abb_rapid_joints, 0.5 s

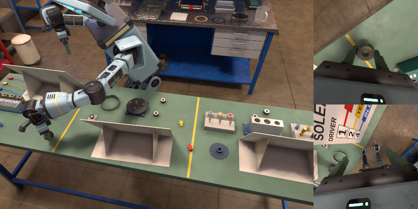R joints 130 7 -63 100 110 -115 100, 366 6 308, 0 0 -100, 0 -100 0, 110. L joints 115 43 -91 58 90 -88 22, 632 404 60, 0 1 -100, 11 -99 -1, 50. Torso joints 405. Base. Camera 412 1352 1055, -30 -63 -72, -89 46 -3
T_ROB_R: MoveAbsJ [129.9,7.4,-62.8,99.8,109.5,-115.2,100.0], vmax, fine, tool0;
T_ROB_R: g_MoveTo 110.0;
T_ROB_L: MoveAbsJ [115.5,42.7,-91.1,58.2,89.9,-88.1,21.8], vmax, fine, tool0;
T_ROB_L: g_MoveTo 50.4;
Set_torso [405.4];
Set_base [0.0,0.0,0.0];

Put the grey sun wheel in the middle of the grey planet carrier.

T_ROB_R: MoveAbsJ [129.7,7.5,-62.9,100.0,109.4,-115.1,100.0], vmax, fine, tool0;
T_ROB_L: MoveAbsJ [122.1,56.4,-91.1,89.8,92.9,-93.9,39.8], vmax, fine, tool0;
T_ROB_L: g_MoveTo 40.4;
Set_torso [406.2];
Set_base [-0.2,0.1,0.0];
